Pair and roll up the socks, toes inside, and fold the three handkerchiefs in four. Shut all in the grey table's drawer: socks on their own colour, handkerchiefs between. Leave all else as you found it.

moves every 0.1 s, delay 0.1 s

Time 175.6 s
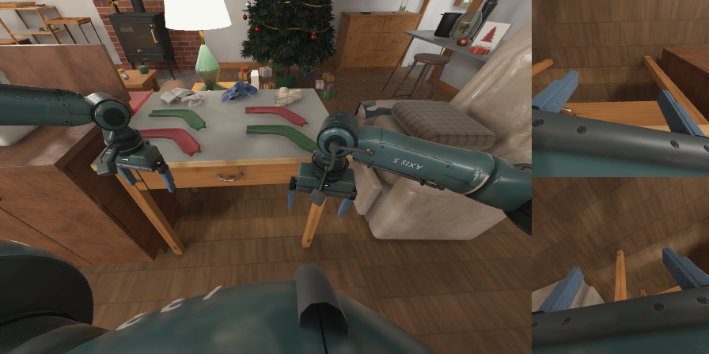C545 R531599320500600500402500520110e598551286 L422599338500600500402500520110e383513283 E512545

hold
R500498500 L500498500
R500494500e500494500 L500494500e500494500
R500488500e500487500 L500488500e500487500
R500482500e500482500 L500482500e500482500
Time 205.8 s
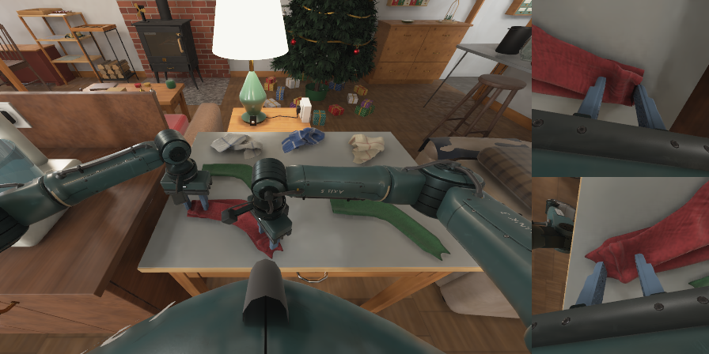C545 R502616309500600500447500585040e576563304 L450617333500600500400500503040e392563285 E500545

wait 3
R500499500
R500496500 L500496500
R500492500 L500492500
R500486500 L500485500
R500480500 L500480500
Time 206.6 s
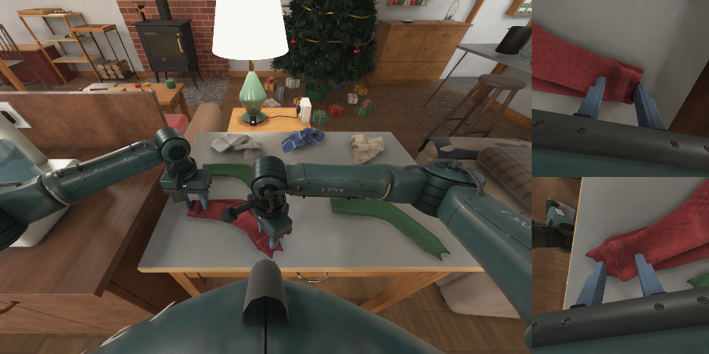C545 R502614309500600500447500585040e576562304 L450615333500600500400500503040e392563286 E500545

R500477500 L500478500
R500478500 L500478500e499488504
R500481501 L501481500
R500485500 L500485500
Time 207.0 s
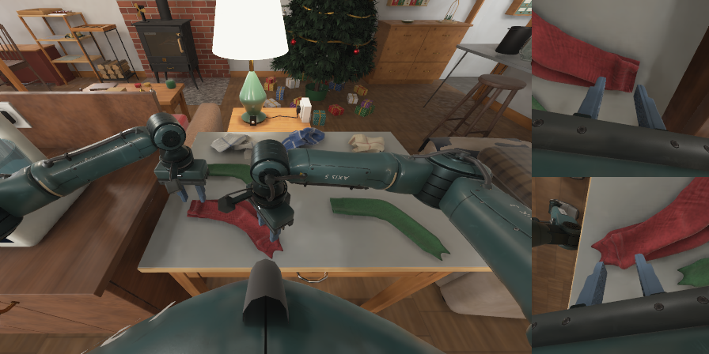C545 R502605309500600500447500585040e576558306 L450606333500600500400500503040e392559287 E500545

R500492500 L500491500
R500497500
hold
hold
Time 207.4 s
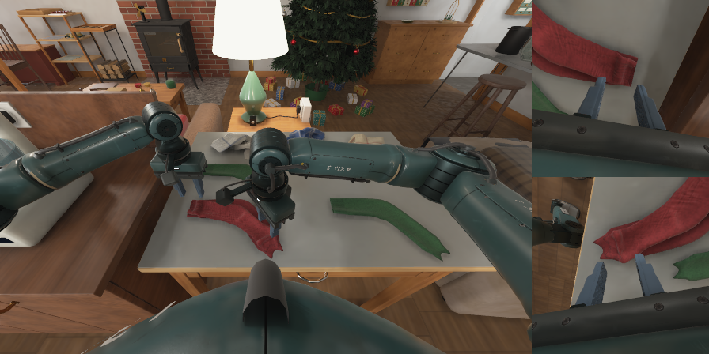C545 R502601309500600500447500585040e576556306 L450602333500600500400500503040e392557287 E500545

R499505501500500500511
R497511503
R496514503500499500500
R496516503500498500500
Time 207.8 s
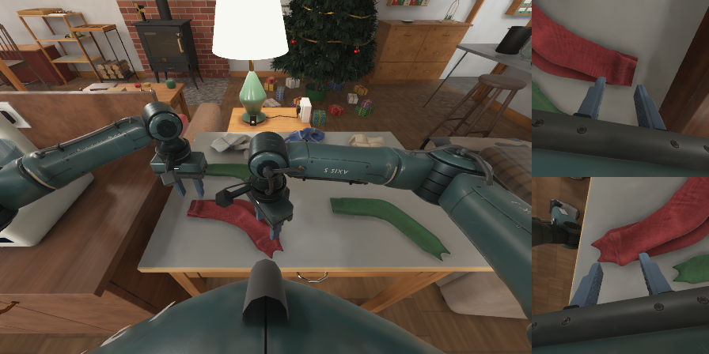C545 R501604310500600500446500584051e576557306 L450602333500600500400500503040e392557287 E500545

R496517504
R496517503500499500500
R498515502
R498512502500499501500
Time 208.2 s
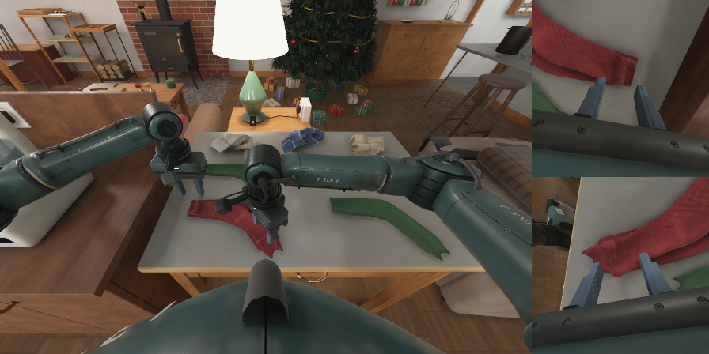C545 R499612312501600500445501583051e574561305 L450602333500600500400500503040e392557287 E500545

R499509501
R500508500
R500507500
R500506500
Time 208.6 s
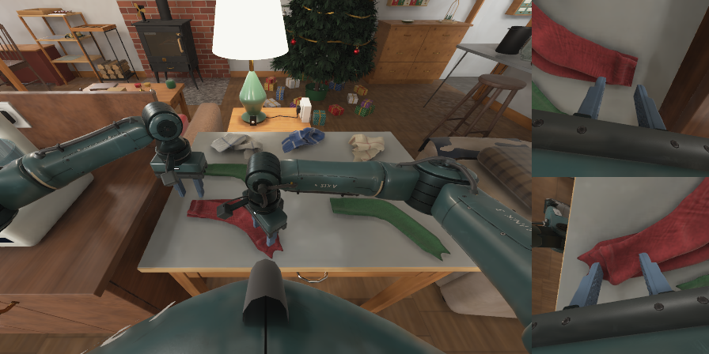C545 R499615312500600500444500583051e574562305 L450602333500600500400500503040e392557287 E500545

R500504500
R500504500
R500504500
R500503500
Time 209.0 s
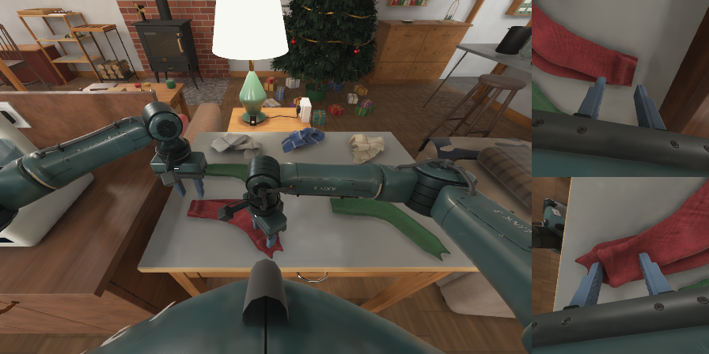C545 R499617312500600500444500583051e574563305 L450602333500600500400500503040e392557287 E500545

hold
hold
R500502500500500500493
hold
R501501499500500499493
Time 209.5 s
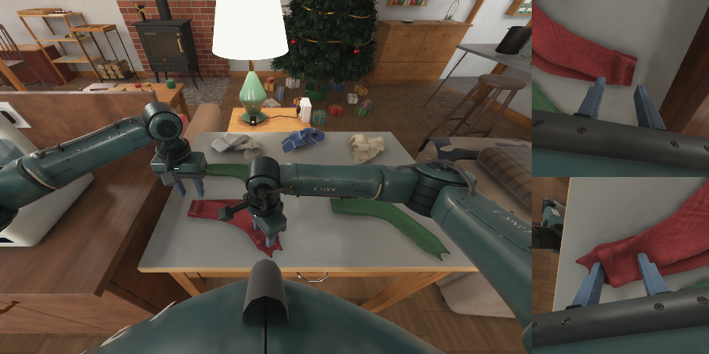C545 R499617312499600500444500583044e574563305 L450602333500600500400500503040e392557287 E500545

R501501499500500499493
R500502500500500500493
R500502500500500500493
R500501500500500500493
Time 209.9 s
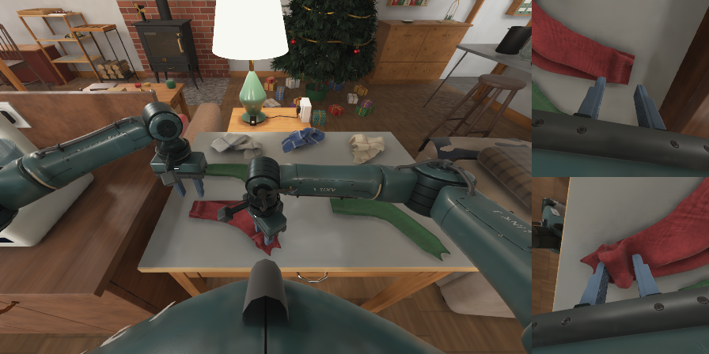C545 R499617312500600500444499583031e574563305 L450602333500600500400500503040e392557287 E500545

hold
R500502499499500500493
hold
R501501500500500500493
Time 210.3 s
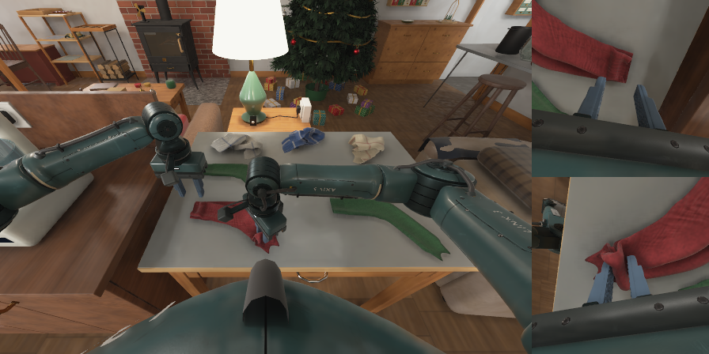C545 R499617312500600500444500583020e574563305 L450602333500600500400500503040e392557287 E500545

hold
R500502500500500500495
hold
R500502499499500499497
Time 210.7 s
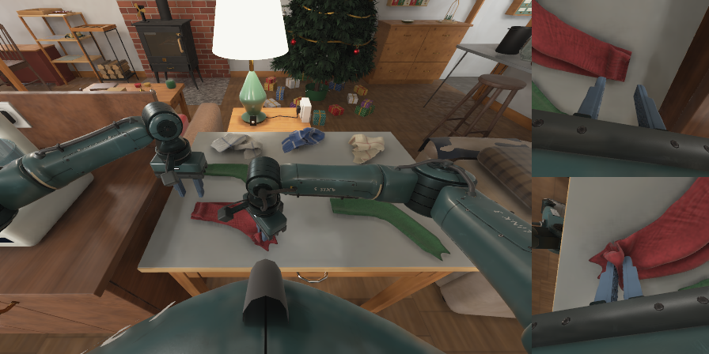C545 R499617312499600500444499583009e574563305 L450602333500600500400500503040e392557287 E500545

hold
R501502499500500500500
hold
R500502500500500500497
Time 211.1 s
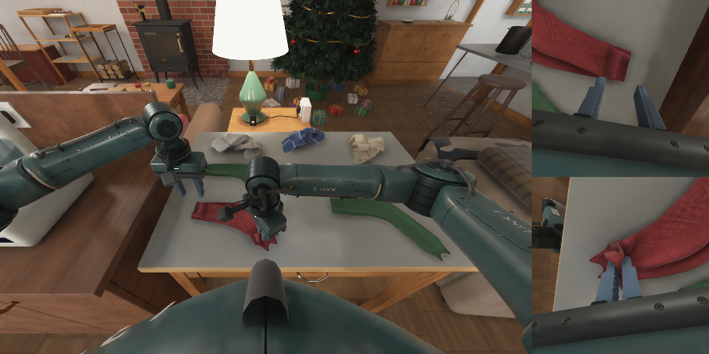C545 R499617312500600500444500583007e574563305 L450602333500600500400500503040e392557287 E500545

hold
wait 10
R500497500
R499492501
R498488503
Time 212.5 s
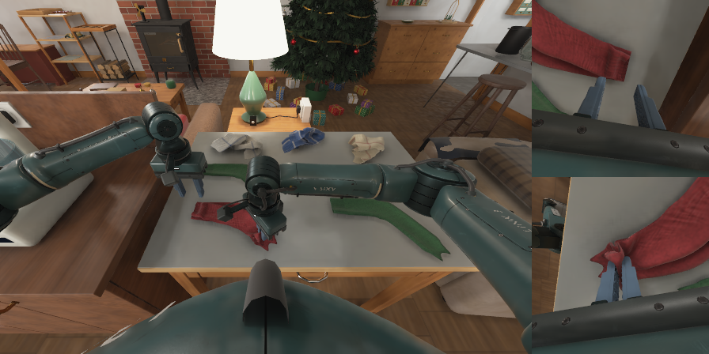C545 R499616312500600500444500583006e574563305 L450602333500600500400500503040e392557287 E500545

R498485504
R498484504
R498484504
R498484503
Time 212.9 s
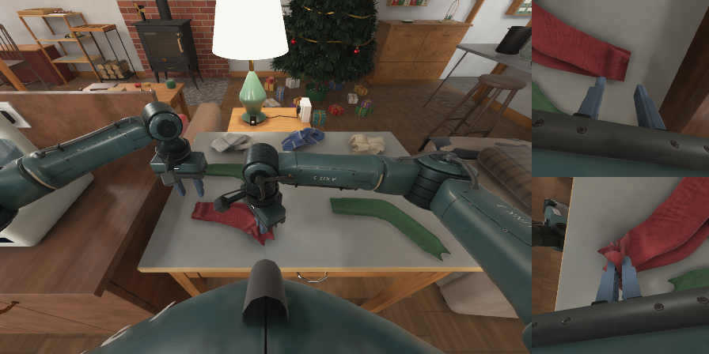C545 R498610313500600500444500583006e573560306 L450602333500600500400500503040e392557287 E500545

R498485503
R498489503
R498491502
R499495501
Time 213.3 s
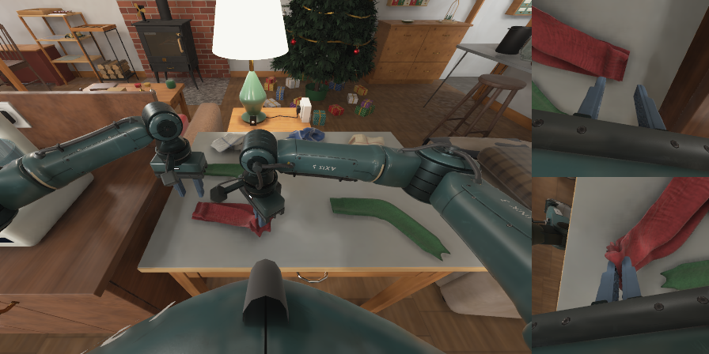C545 R497604315500600500444500583006e572557307 L450602333500600500400500503040e392557287 E500545

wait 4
R500500500
L500499500
R500495500e499497499 L500495500e500495500
R500488500e499490499 L500488500e500488500
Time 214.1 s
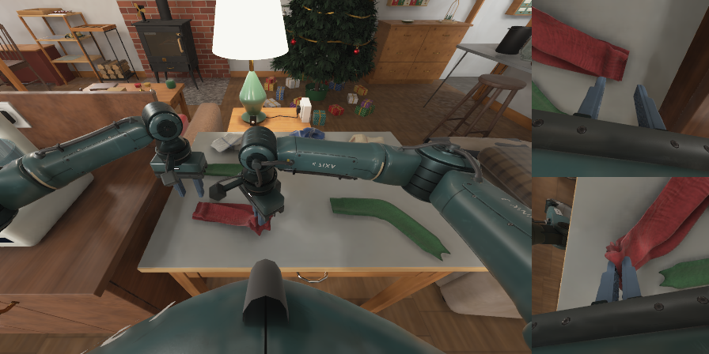C545 R497603315500600500444500583006e571556307 L450602333500600500400500503040e392557287 E500545

R500480500e500481500 L500481500e500481500
R500475500e500477501 L500475500e500477501
R500475500e500477501 L500474500e500478501
R500479500e500480500 L500479500e500481500
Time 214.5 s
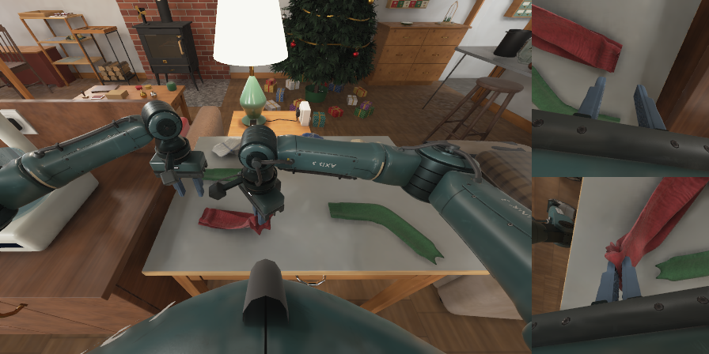C545 R497602315500600500444500583006e571556307 L450601333500600500400500503040e392556287 E500545

R500480500e500481500 L500481500e500481500
R500482500e500482500 L500482500e500481500
R500484500e500482500 L500483500e500482500
R500489500e500485499 L500489500e500484499
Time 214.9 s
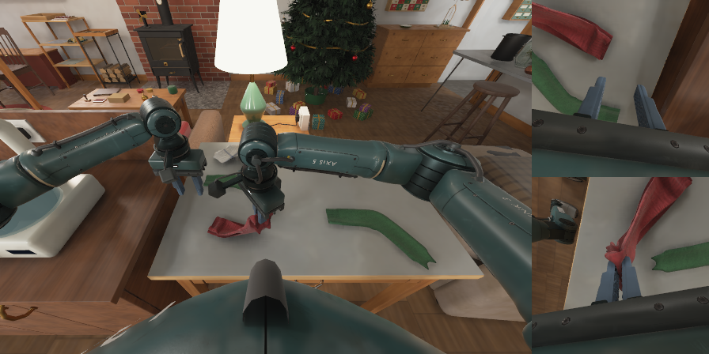C545 R497601315500600500444500583006e571556307 L450600333500600500400500503040e392556288 E500545

hold
L500500500
hold
hold
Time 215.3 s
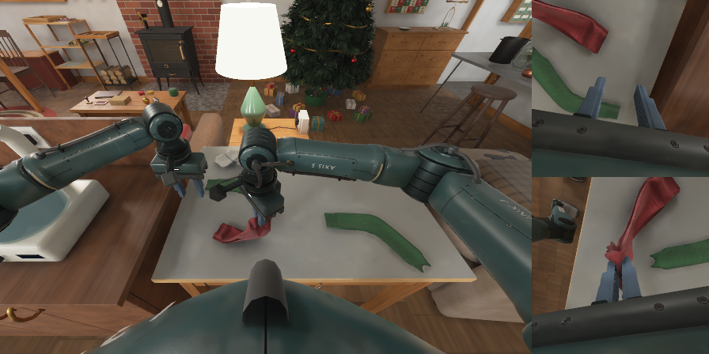C545 R497604315500600500444500583006e571557307 L450602333500600500400500503040e392557287 E500545

hold
hold
hold
R501491503
R502482506500501500500
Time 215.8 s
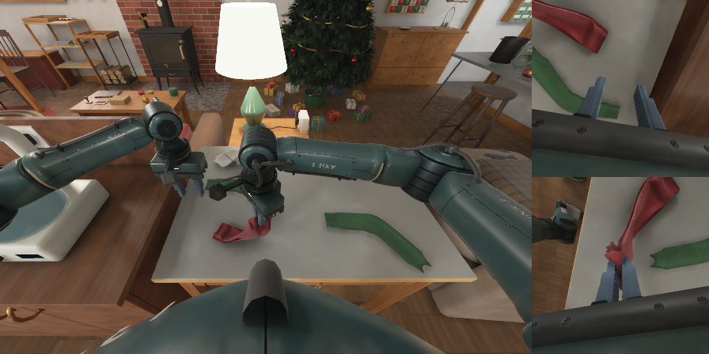C545 R497603315500600500444500583006e571557307 L450602333500600500400500503040e392557287 E500545

R503475509
R504472510500501500500
R504470511500501500500e501473504
R504469512500502500500e503471503
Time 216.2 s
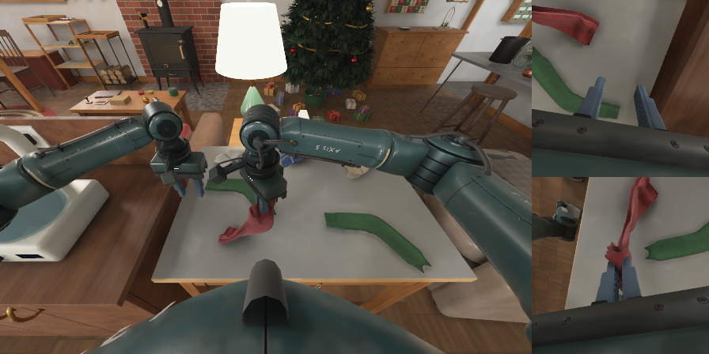C545 R498594318500600500445500584006e572551308 L450602333500600500400500503040e392557287 E500545

R505470513e502473502
R506472514500502500500e504471501
R506476514e502477500
R507480515500501500500e503484499
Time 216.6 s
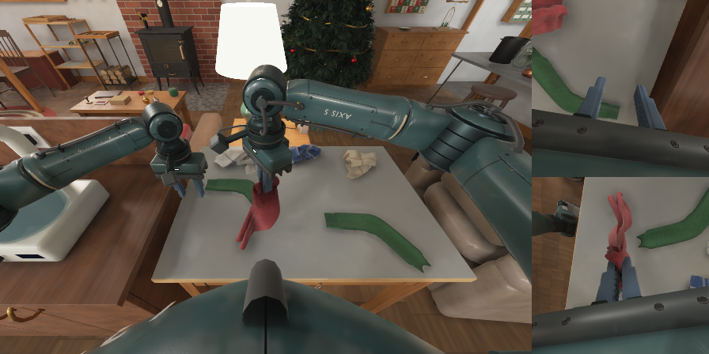C545 R500581324500600500448500585006e573539309 L450602333500600500400500503040e392557287 E500545

R509486516500501500500e503491499
R510490518500501500500
R513492520500501500500
R516493522500502500500
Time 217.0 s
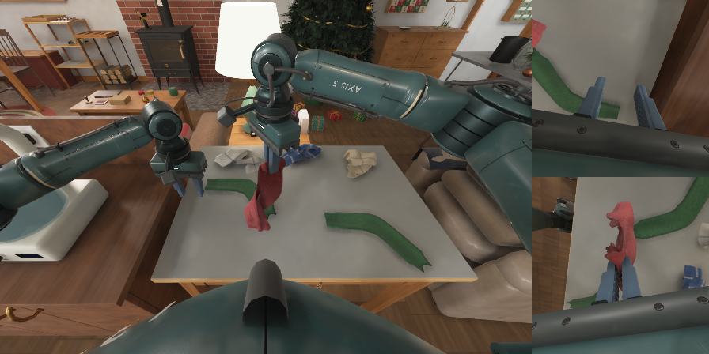C545 R504573331500600500449500586006e574533309 L450601333500600500400500503040e392556287 E500545

R518493524
R519493525
R520494525501501499500
R520494525
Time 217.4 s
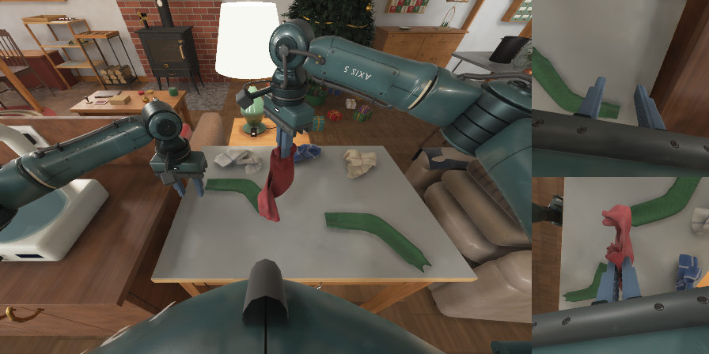C545 R511570341500600500450500587006e577532308 L450601333500600500400500503040e392556287 E500545

R520495524500501500500
R520496523500501500500
R518496521
R515496518500501500500
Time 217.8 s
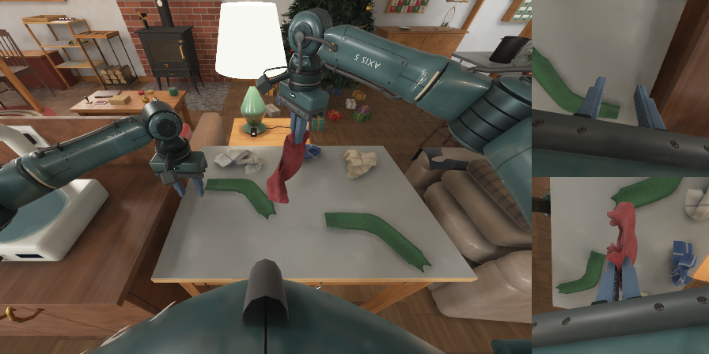C545 R520568351500600500452500588006e578531307 L450601333500600500400500503040e392556287 E500545

R512497514
R509498511
R505499506
hold
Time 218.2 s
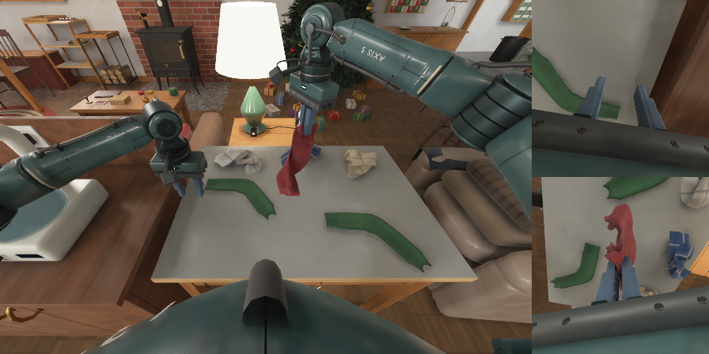C545 R526567358500600499453500588006e578530307 L450601333500600500400500503040e392556287 E500545

hold
hold
hold
L501500500
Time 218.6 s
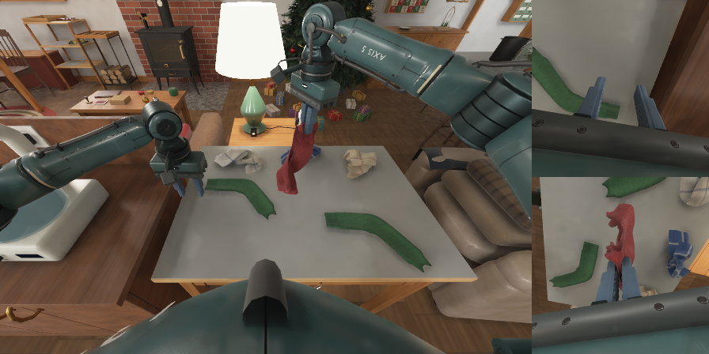C545 R526567358500600500452500588006e578529307 L450601333500600500400500503040e392556287 E500545

L505501499500500498500
L512503498499499494500e500501499
L521504495498497489500e500501499
L530504493497496485500e499503498
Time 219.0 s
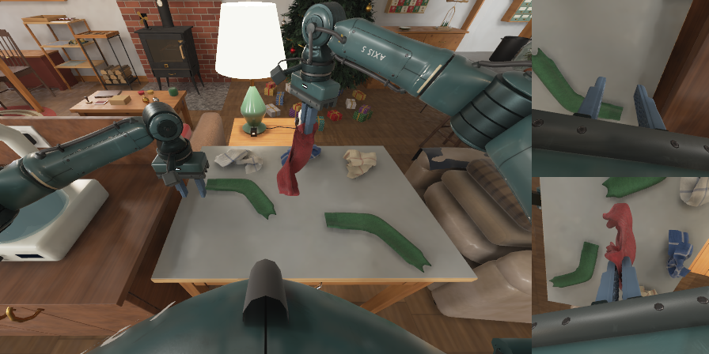C545 R526567358500600500452500588006e578530307 L453602333504600499400504503040e392557287 E500545

L538502490496494481500e500505498
L545499488494492477500e499505497
L551494487492489473500e499505497
L553488487489486471500e499507496
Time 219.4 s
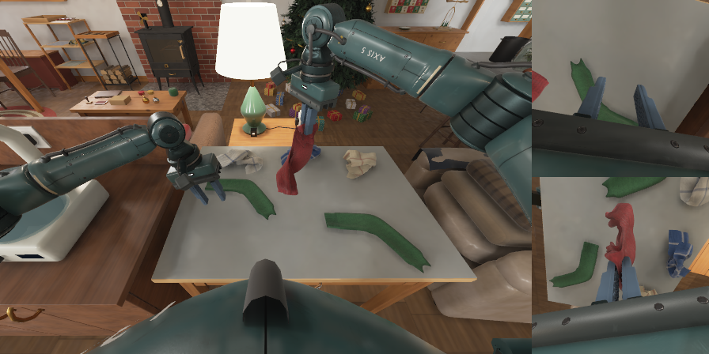C545 R526567358500600500453500588006e578530307 L469603329532595494405531493040e392559287 E500545

L554480488486483469500e499508496
L552473491483481468500e499508496
L547468496480479468500e499509495
L541463503478477468500e500509495
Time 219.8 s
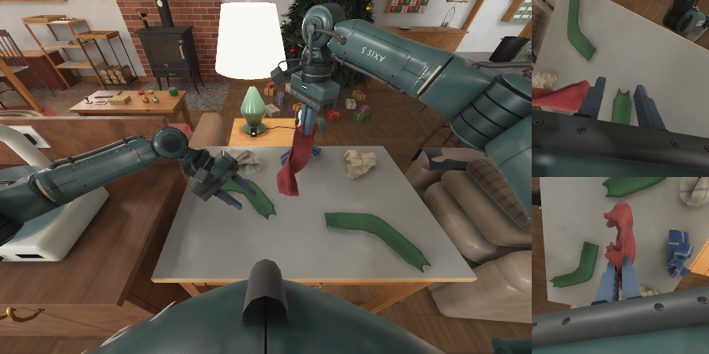C545 R526567358500600500453500588006e578530307 L492595323571570490433564462040e392562285 E500545

L532463509476476469500e499509494
L523466516474475471500e499509494
L514470522473475474500e499508495
L506476525474477477500e500508495
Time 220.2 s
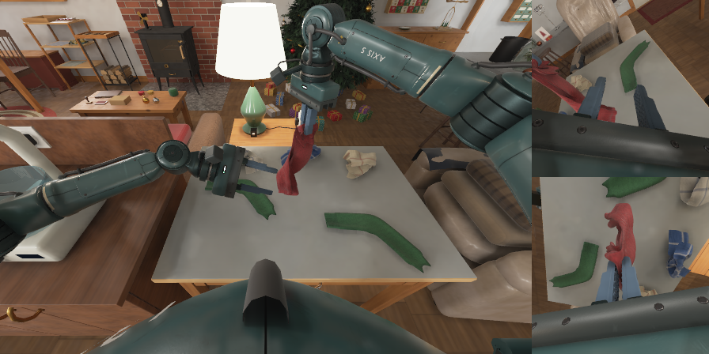C545 R526567358500600500453500588006e578530307 L506580327596529503484562423040e391566283 E500545

L500483526475478480500e500508495
L496489525477479482500e500507496
L493495523480482485500
L492499520483485489500
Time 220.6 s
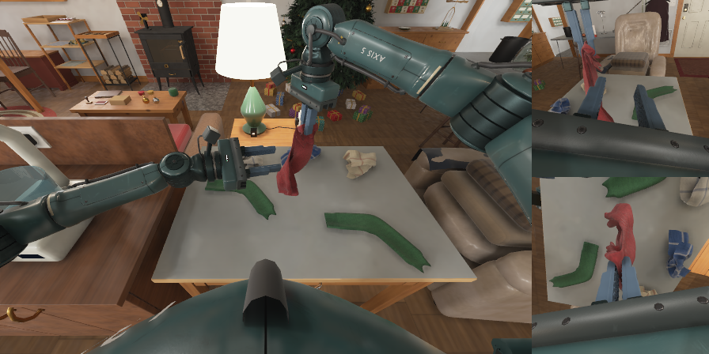C545 R526567358500600500453500588006e578530307 L507572339595503532531522407040e391569281 E500545

L492501516487488491500
L494501511491492494500
L497501506494496497500
L499500502498498499500
